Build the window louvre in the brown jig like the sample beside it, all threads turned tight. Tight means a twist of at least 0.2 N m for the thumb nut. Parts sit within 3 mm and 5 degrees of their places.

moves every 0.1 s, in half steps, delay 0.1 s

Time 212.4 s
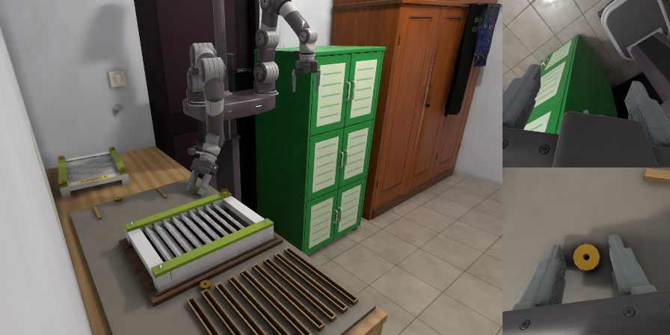C523 R441639523467578447416501554047e463526547 L563560615500600500401500517094e526462659

R499492502513498479500
R500490503517498475500
R502494504519496475500
R502498504522496474500
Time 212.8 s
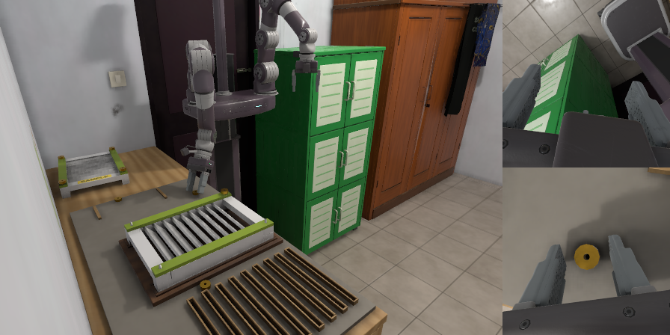C523 R442638524482588457415509553047e453518546 L563559615500600500401500517094e526462659

R502498501525496477500
R502500501527494481500
R502502504527494484500
R502504504529494488500
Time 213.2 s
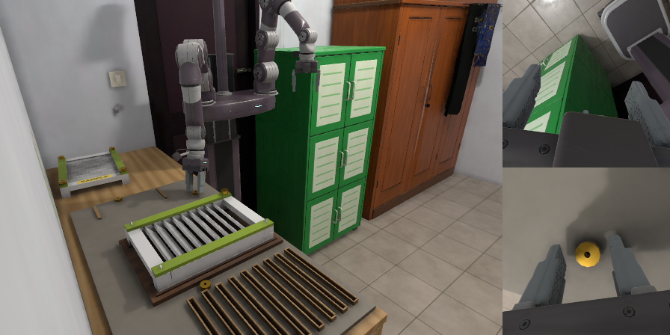C523 R442639524498597475415511552047e444514546 L563559615500600500401500517094e526462659

R500502503524498494500
R499500502518506497500
R500500500515510498500e499498467 Le499500502
R502502504514508499500e501498453 Le500502500
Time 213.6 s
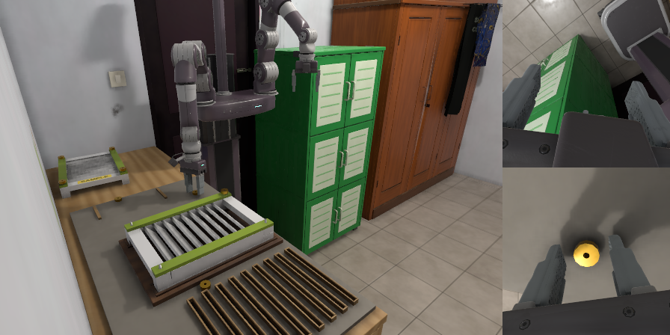C523 R442639524500600491417505555047e442514542 L563559615500600500401500517094e526463659

R503506505514510499500e503504463 Le500502500
R497506503510512501500
R499504502508510499500
R502500501504506498500
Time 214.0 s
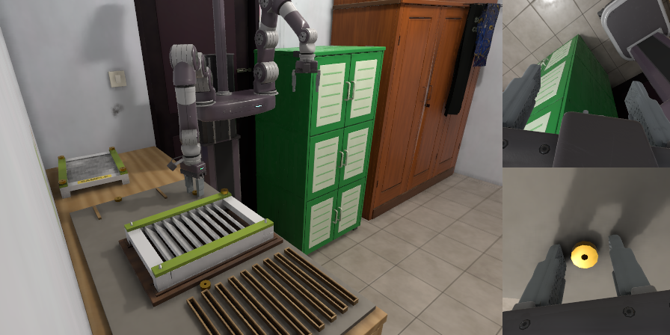C523 R442641525500600500421500562047e442515537 L563559615500600500401500517094e526463659

hold
hold
hold
hold
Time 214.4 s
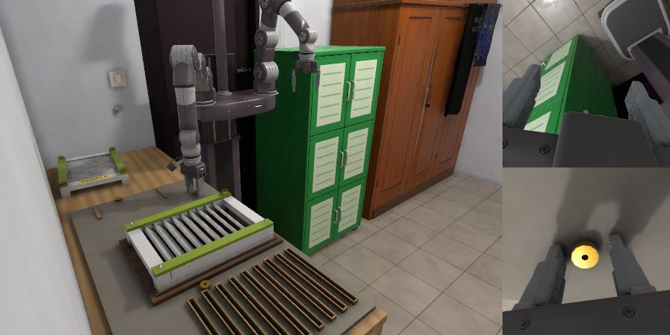C523 R442641525500600501422500562047e442515537 L563559615500600500401500517094e526463659

R502498501500500500460
R500496503500500500460
R500496503500500500460
R499498502500500500490
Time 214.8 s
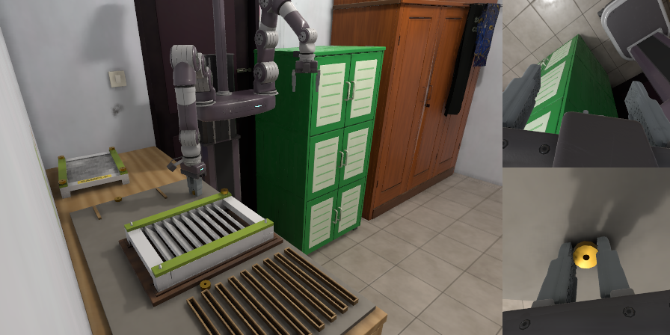C523 R442641525500600501422500562025e442515537 L563559615500600500401500517094e526463659

R499494502500500500490
R500470503500500500490
R505446504500498500500
R522440511500480500500
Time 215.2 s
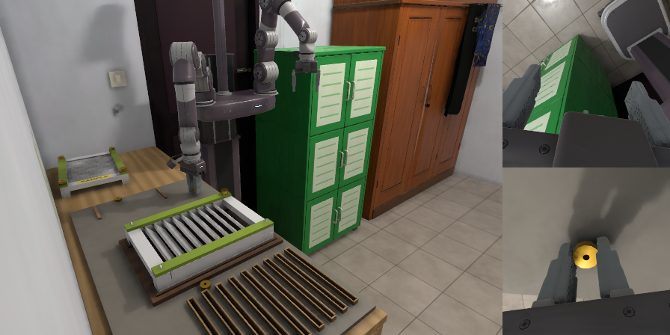C523 R443635525500600501421500562025e443509539 L563559615500600500401500517094e526463659

R541444520500462500500
R551444523500452500500
R553442525500448500500
R553442525501448498500
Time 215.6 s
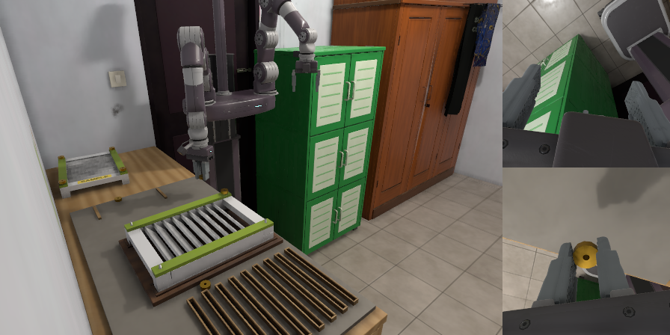C523 R451624528500600500407500537025e448501544 L563559615500600500401500517094e526463659

R550446525501452498500
R541458520500462500500
R528470514500474500500
R515484507501486498500
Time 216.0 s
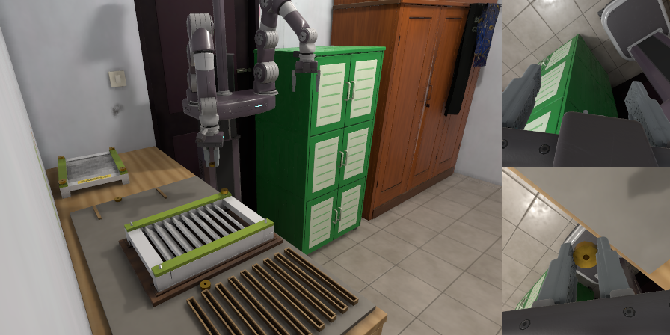C523 R461613533500600500400500504025e457489553 L563559615500600500401500517094e526463659

hold
hold
hold
hold
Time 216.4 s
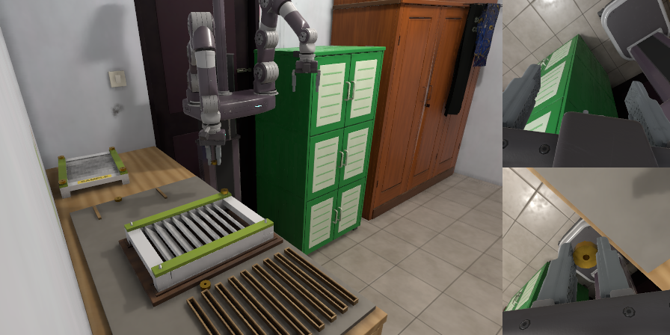C523 R462613533500600501400500502025e457489554 L563559615500600500401500517094e526463659

B505499500
B513498500
B522497500
B530496500
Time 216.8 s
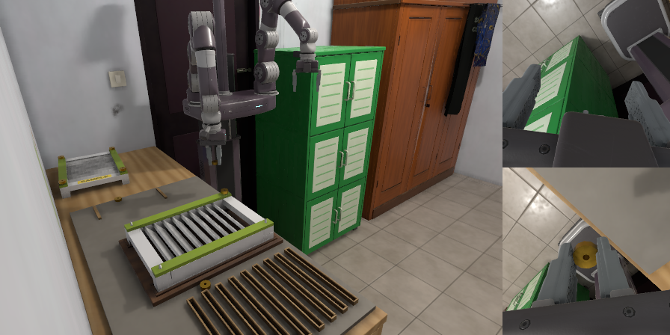C523 R463612531501600500400501502025e458489551 L564559613500600500401500517094e527463656

B538495500
B545494499
B551492499
B556492500
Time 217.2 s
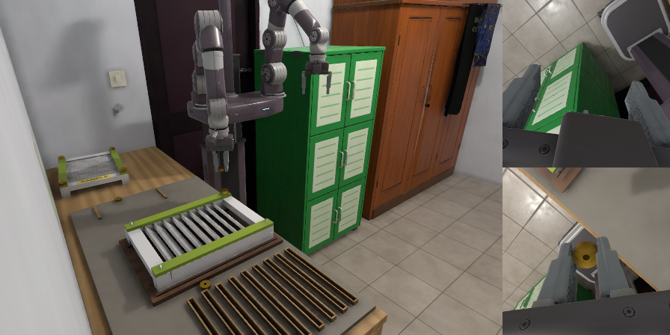C523 R472612514500600501400500502025e465489537 L573559596500600500402500517094e535463642

B560492500
B562491499
B563490499
B563491500
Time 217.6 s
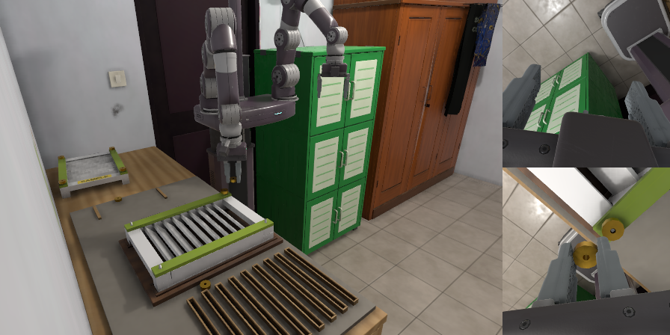C523 R486613487500600501400500502025e480489507 L587560568500600500402500517094e550463612

B562492500
B559492499
B555492499
B550493500
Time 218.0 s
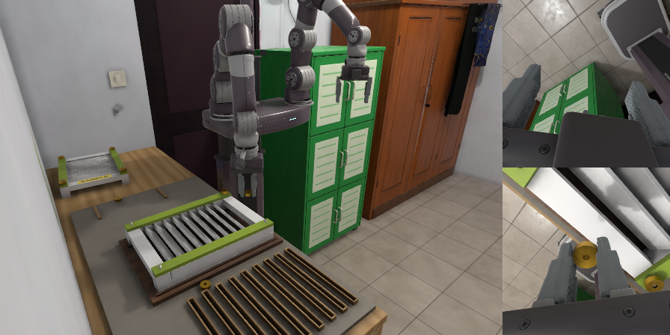C523 R498613463500600501400500502025e492489483 L599560544500600500402500518094e562463588

B543494500
B536495500
B528496500
B519497500
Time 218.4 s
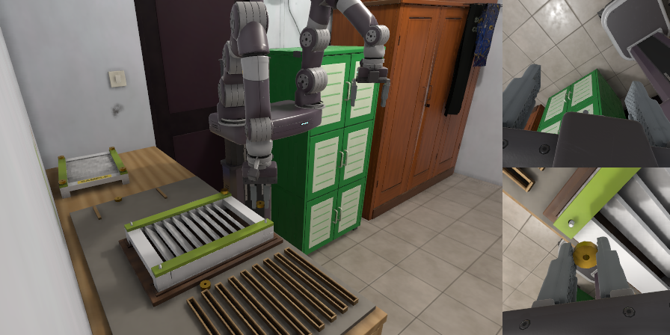C523 R505613449500600501400500502025e498489471 L606559530500600501402500518094e568462576

B510498500
hold
hold
hold
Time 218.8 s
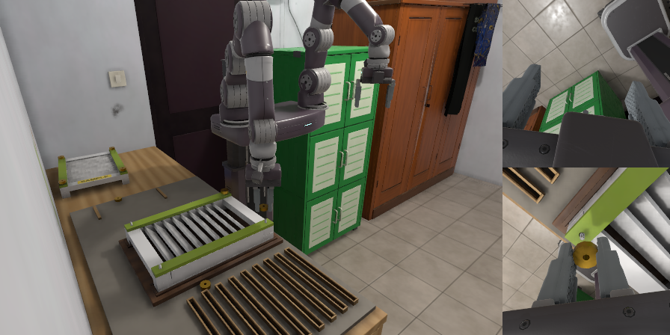C523 R506613446500600501400500502025e501489466 L607559527500600500402500518094e570462571

hold
hold
hold
hold
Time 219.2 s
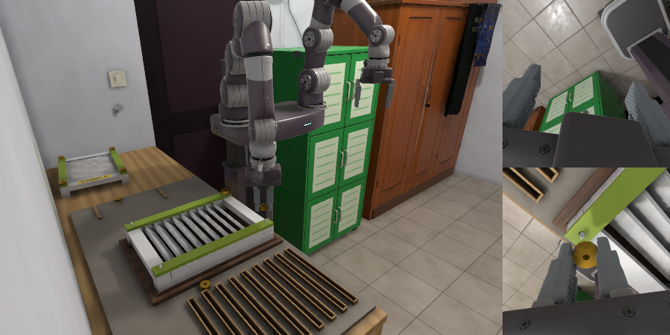C523 R506613445500600501400500502025e501489466 L608560527500600500402500518094e571463571

hold
R503516503
R507534501500498500500
R507536498
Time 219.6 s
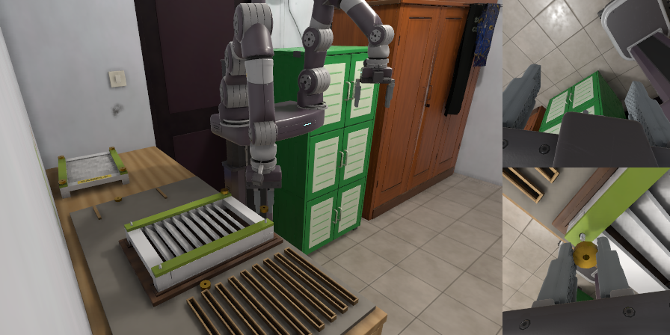C523 R507615446500600501400500502025e501491465 L607559527500600500402500518094e571463571

R504532498
R500522503
R499514504
R499506504499500502500
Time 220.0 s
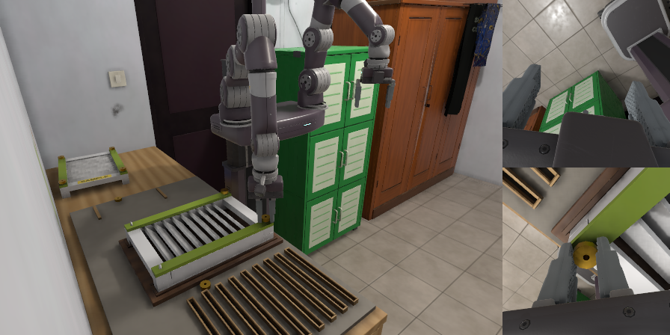C523 R507622445500600501400500501024e503497460 L608559527500600500402500518094e571463571

hold
hold
hold
R500502503500550500500
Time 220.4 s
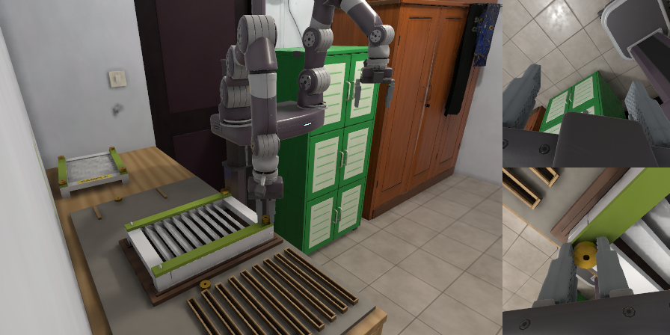C523 R507622445500600500400500501024e504497460 L608559527500600500402500518094e571463571

R500502503500600500500
R500502503500614500500
R500502503500618500500
R500502503500618500500
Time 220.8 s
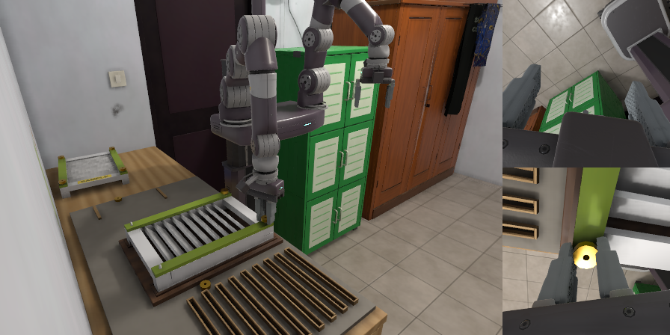C523 R507622445500600500432499574024e504497461 L608559527500600500402500518094e571463571

R500502503501618498500
R500502503501618498500
R500502503500620500500
R500502503500620500500
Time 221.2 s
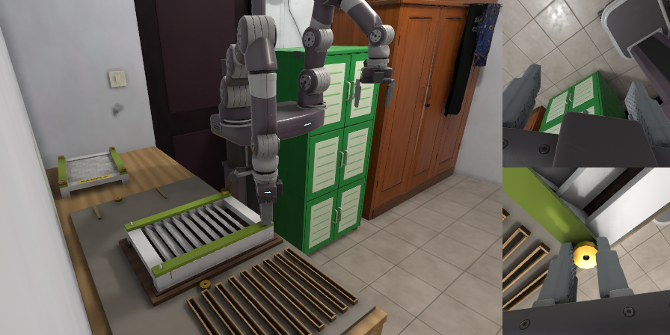C523 R507622445500600501504499600024e503497461 L608559527500600500402500518094e571463571

R500502503500618500500
R500502503500618500500
R500502503500618500500
R500502503500618500500
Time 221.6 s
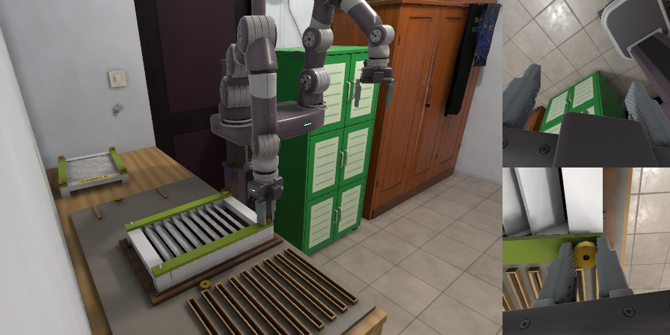C523 R507622445500600501581500559024e504497461 L608559527500600500402500518094e571463571

R500502503500620500500
R500502503500620500500
R500502503498618499500
R500502503498618499500
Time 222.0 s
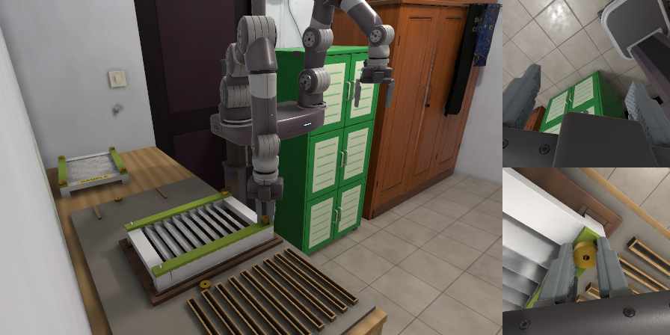C523 R507622445500600501596501473024e504498461 L608559527500600500402500518094e571463571

R499502502500618500500
R499502502500620500500
R500502503498620499500
R500502503498618499500e502502491 Le500502500
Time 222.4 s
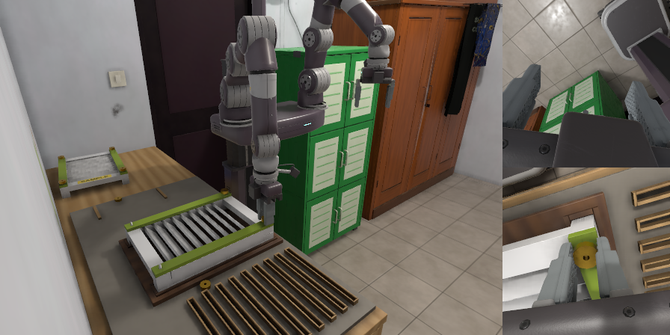C523 R507622445500600501528501404024e503498461 L608559527500600500402500518094e571463571

R499502502500618500500
R499502502500618500500
R500502503498618499500
R500502503498618499500
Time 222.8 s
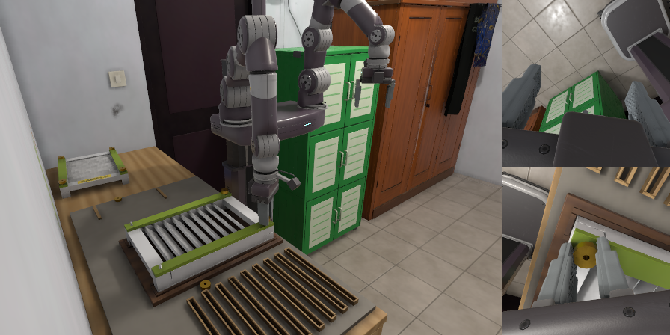C523 R507622445500600501443500418024e503497460 L608559527500600500402500518094e571463571

R499502502500610500500
R499502502500568500500
R500502503500526500500
R500502503500506500500
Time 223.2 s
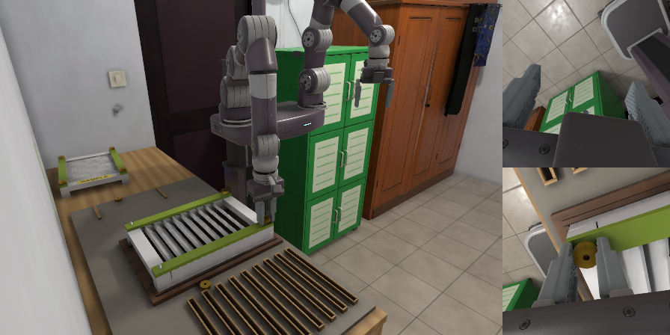C523 R507622445500600501409500458024e504498460 L608559527500600500402500518094e571463571

hold
R500502503500500500510
hold
R499500502
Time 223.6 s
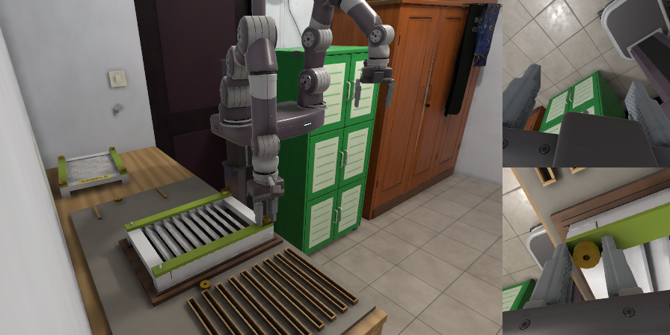C523 R508623445500600501409500458034e504498460 L608559527500600500402500518094e571463571

hold
R499498502500492500500
R500498503500450500500
R500498503500406500500
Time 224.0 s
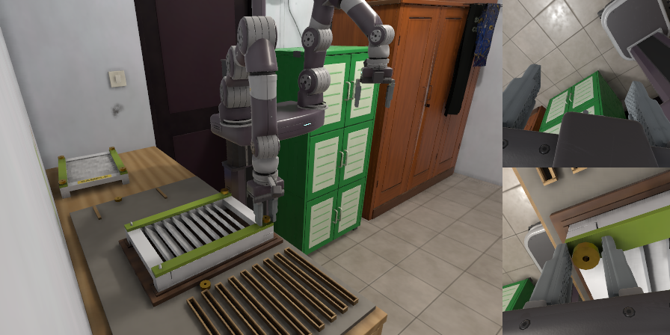C523 R507623445500600501413500451034e504498460 L608559527500600500402500518094e571463571

R499498502498386499500
R500498500498384499500
R499498502500382500500
R500498503500382500500
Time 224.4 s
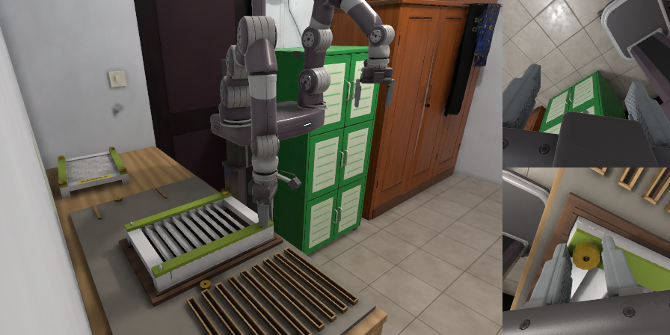C523 R507623445500600501491501400034e503498460 L608559527500600500402500518094e571463571

R500498503500384500500
R499498502500382500500
R499498502500382500500
R499498502500382500500
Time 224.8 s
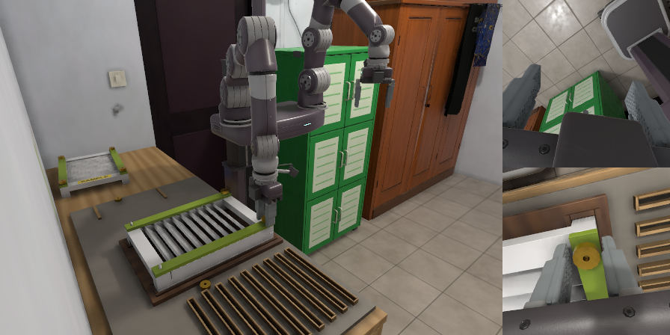C523 R507623445500600501572500431034e503498460 L608559527500600500402500518094e571463571

R500496503500382500500
R500496503500384500500
R499498502500384500500
R499500502500382500500
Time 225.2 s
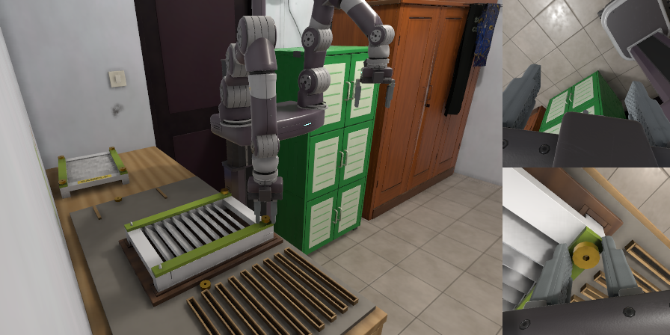C523 R507622445500600501600500503034e503498461 L608559527500600500402500518094e571463571

R500498503500382500500
R500498503500384500500
R499498502497384500500
R499498502497382500500
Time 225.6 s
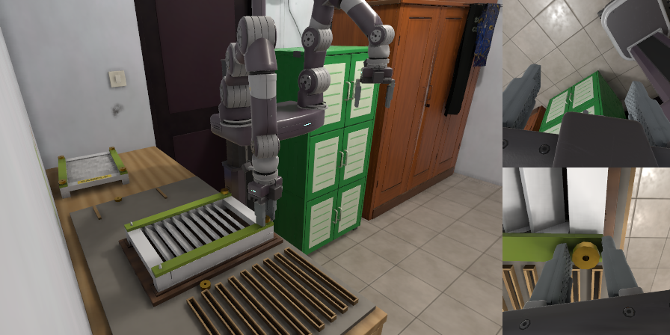C523 R507623445500600501551500586034e503498461 L608559527500600500402500518094e571463571

R500498503500382500500
R500498503500382500500e502498494 Le500502500
R499498502500384500500
R499498502500384500500
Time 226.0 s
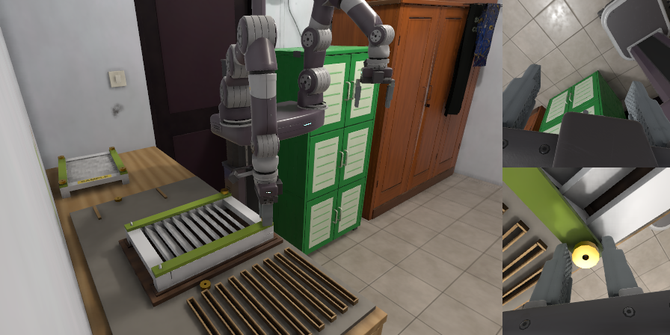C523 R507622445500600501464499593034e503498460 L608559527500600500402500518094e571463571

R499498502499382502500
R499498502499382502500
R500498503500384500500
R500498503500392500466
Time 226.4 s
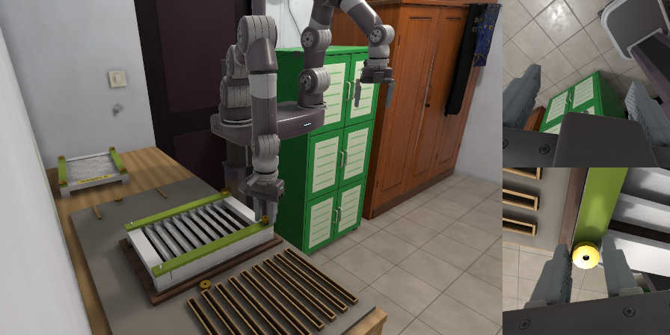C523 R507622445500600501405499530034e504497461 L608559527500600500402500518094e571463571

R499498502500432500500
hold
hold
R499498502498508499500
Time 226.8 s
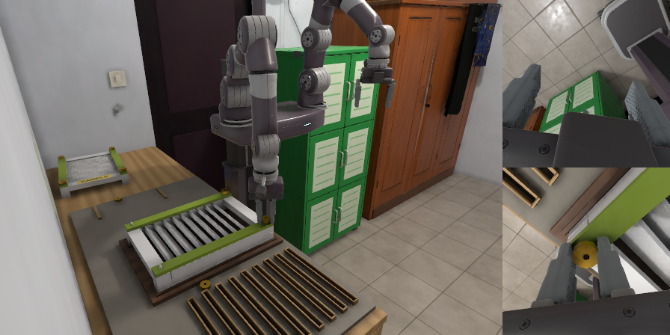C523 R507622445499600501400499500026e504497461 L608559527500600500402500518094e571463571

R499498502498550499500
R499498502500596500500
R499498502500614500500
R499498502500616500500
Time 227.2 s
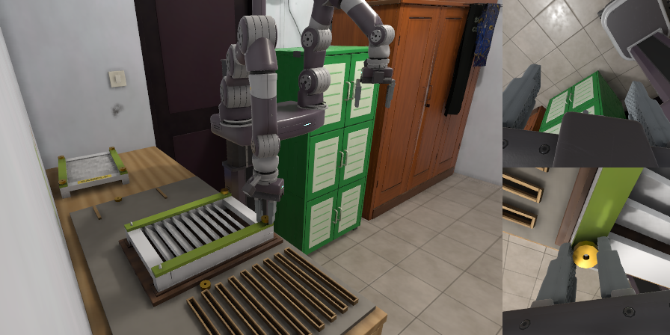C523 R507622445500600501418499557026e504497461 L608559527500600500402500518094e571463571

R499498502500616500500
R499498502500616500500
R499498502500618500500
R499498502500618500500
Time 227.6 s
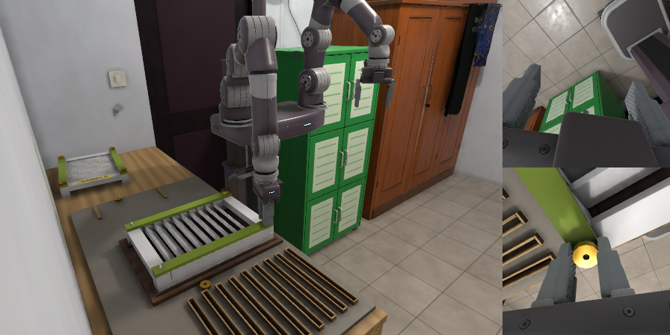C523 R508622445500600501482499598026e503498461 L608559527500600500402500518094e571463571

R499498502500616500500
R497498503500616500500
R497498503500618500500
R497498503500618500500
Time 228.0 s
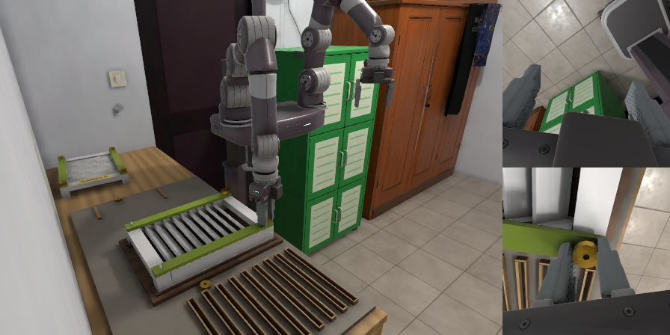C523 R508622445500600501574499568026e503498461 L608559527500600500402500518094e571463571

R499498504500618500500
R499498504500618500500
R499498504500616500500
R500498503500616500500
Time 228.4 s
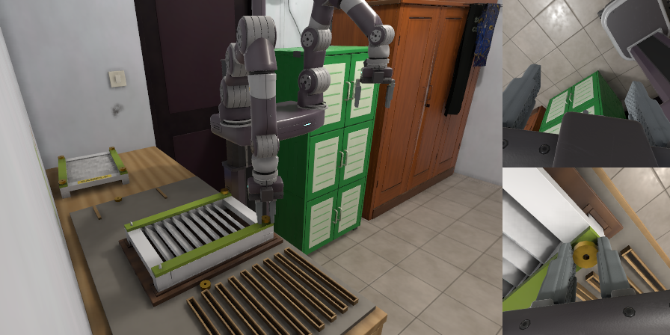C523 R507623445500600501599500484026e503498461 L608559527500600500402500518094e571463571

R500498503500618500500
R500498503500618500500
R500498503500618500500
R500498503500618500500
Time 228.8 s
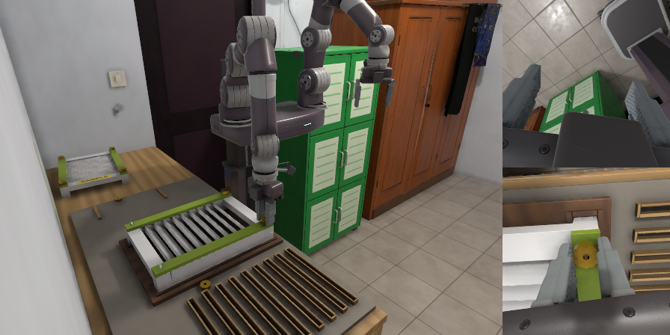C523 R507623445500600501549501413026e503498461 L608559527500600500402500518094e571463571

R500498503500618500500
R500498503500616500500
R500498503500616500500e502498491 Le500502500
R500498503500618500500
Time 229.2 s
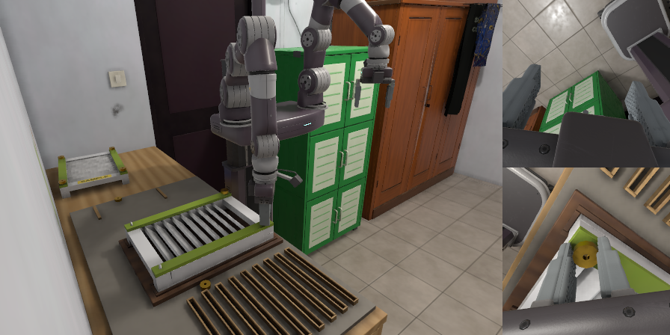C523 R507623445500600501463500407026e503498460 L608559527500600500402500518094e571463571

R500498503500618500500
R500498503500610500500
R500498503500568500500
R500498503500522500500
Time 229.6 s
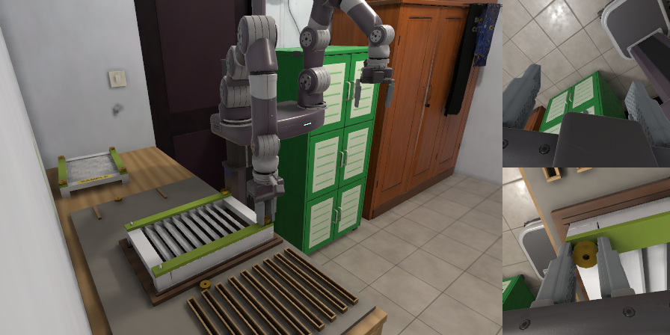C523 R507623445500600501410500457026e504498460 L608559527500600500402500518094e571463571

hold
hold
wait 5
R500498503500500500510
R500498503500500500508
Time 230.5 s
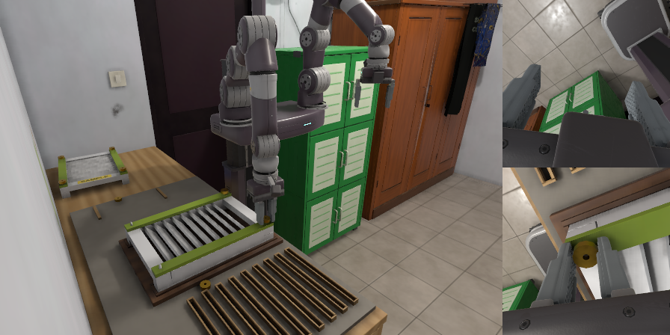C523 R507623445500600501409500458036e504497460 L608559527500600500402500518094e571463571

hold
hold
R502498501500474500500
R502498501500426500500
